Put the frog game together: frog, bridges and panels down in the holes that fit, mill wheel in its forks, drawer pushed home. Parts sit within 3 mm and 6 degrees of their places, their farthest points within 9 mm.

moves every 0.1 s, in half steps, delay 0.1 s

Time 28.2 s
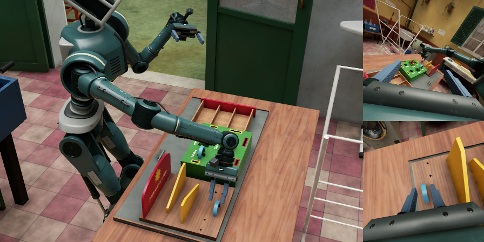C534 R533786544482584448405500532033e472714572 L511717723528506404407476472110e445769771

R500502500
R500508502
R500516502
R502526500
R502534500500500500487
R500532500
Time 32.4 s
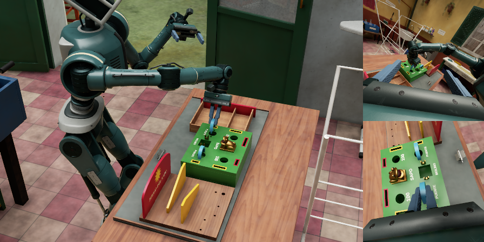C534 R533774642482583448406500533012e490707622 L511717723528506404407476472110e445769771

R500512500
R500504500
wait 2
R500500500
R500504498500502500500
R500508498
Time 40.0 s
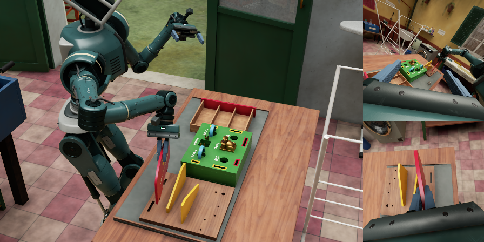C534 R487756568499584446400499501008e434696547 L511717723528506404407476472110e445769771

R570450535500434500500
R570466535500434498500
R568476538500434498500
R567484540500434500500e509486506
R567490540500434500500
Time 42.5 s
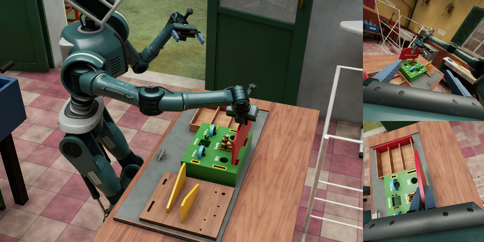C534 R562754618518584552594501467008e478705579 L511717723528506404407476471110e446769771

R500510498
hold
R500500498
hold
hold
R500502500498500500500
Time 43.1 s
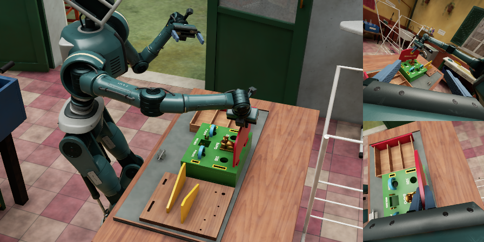C534 R562756618518584551594500467008e478706579 L511717723528506404407476472110e446769771

R498504500
R500508500
R500510498
R500510500
R500510500
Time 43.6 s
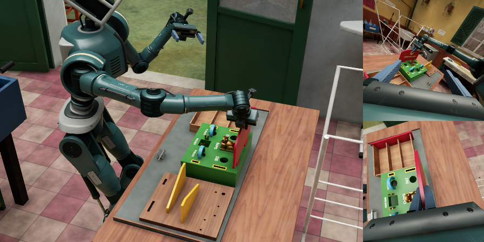C534 R562758618518584551594500467008e478707580 L511717723528506404407476472110e446769771

R500514500
R500518498500500502500
R500520500
R500524500
R500524500
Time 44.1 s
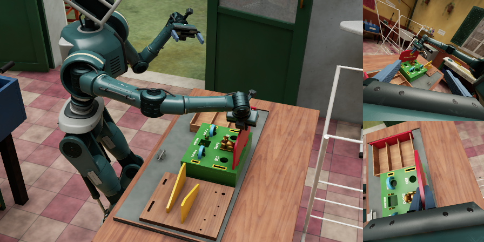C534 R562759617517584551594501467008e478707580 L511717723528506404407477472110e446769771

R500524500
hold
hold
hold
R498520500
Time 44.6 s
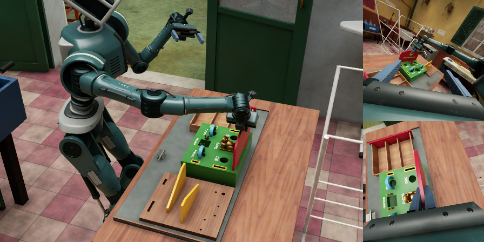C534 R562760617517584551594501467008e478708580 L511717723528506404407477472110e446769771

R498522498498498500500
R498526498
R498528498
R498528498498500502500
hold
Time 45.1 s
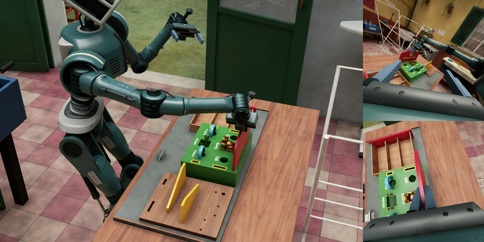C534 R562761617518584551595500467008e478708580 L510717723528506404407477472110e446769771

hold
R500514500498500502516
R500502500498500500500
R503494504
R500488500
R498486500
R500476498
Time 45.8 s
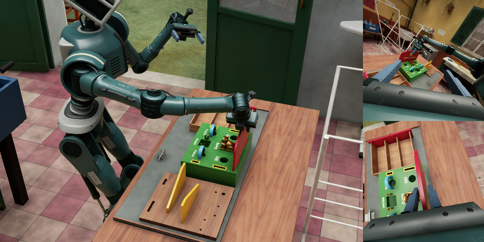C534 R562760618518585550595500467024e478707580 L511717723528506404407477472110e446769771

R497454496e495472495
R491436494e489462486
R474434483
R457446469502500500507
R441474456502500500500
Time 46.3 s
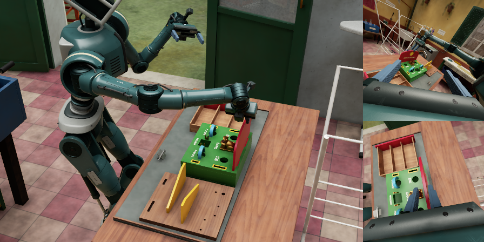C534 R558747615518585550594500467024e473700573 L511717723528506404407476472110e445769771

R429504446
R419528440
R415542439
R415548439
R415550439500498502500
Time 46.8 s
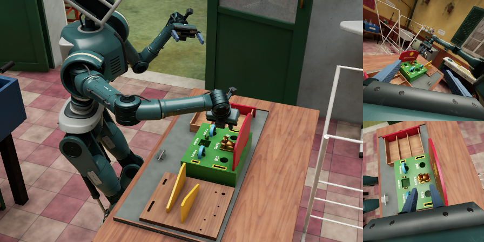C534 R538751600518584551594500467031e453703554 L511717723528506404407476472110e445769771

R415548439
R415548439
R415548437
R417548439
R419550440
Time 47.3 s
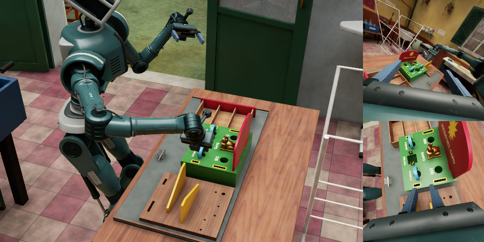C534 R516764584517584551595500468031e430707545 L511717723528506404407476472110e445769771

R424550445
R438548455
R457544467502500500500
R476536482
R491524494
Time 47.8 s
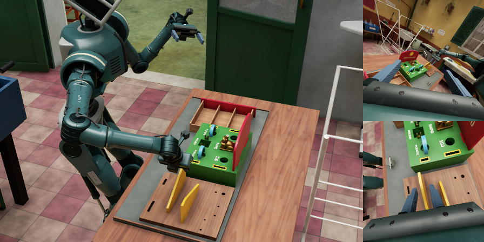C534 R500776573518583552595500468031e418708543 L511717723528506404407476472110e445769771

R498512498
hold
hold
hold
R500506500
R500514500
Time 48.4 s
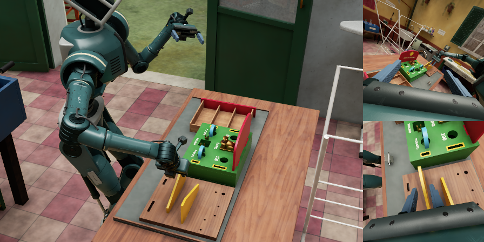C534 R499778572518583552595500468031e418708543 L511717723528506404407476472110e445769771

R500528500
R500536500
R500542500498500500500
R502540500498500500484
R500532500
